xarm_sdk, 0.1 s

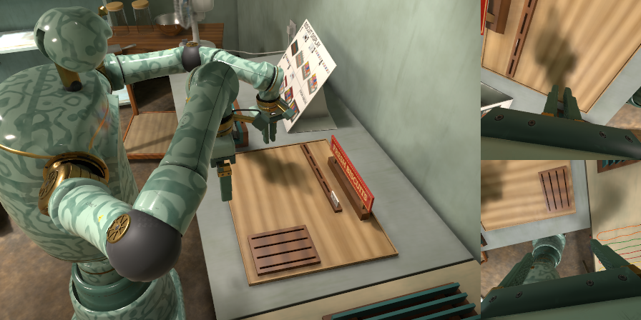R 370 -244 314, 0 0 -100, 0 -100 0, 110. L 574 65 134, 4 0 -100, -98 -20 -3, 12. Base. Camera 297 -791 838, 16 73 -66, 97 -24 -3
right.set_servo_cartesian([369.8, -243.6, 314.0, 180.0, 0.1, 0.0])
right.set_gripper_position(850)
left.set_servo_cartesian([573.7, 65.2, 133.8, -178.0, -0.7, -78.4])
left.set_gripper_position(91)
base.move(0.0, 0.0, 0.0)

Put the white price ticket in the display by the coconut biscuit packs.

right.set_servo_cartesian([370.3, -244.0, 313.7, 180.0, 0.1, 0.0])
left.set_servo_cartesian([574.3, 64.8, 133.3, -178.1, -0.6, -78.4])
base.move(9.2, 1.7, -1.2)
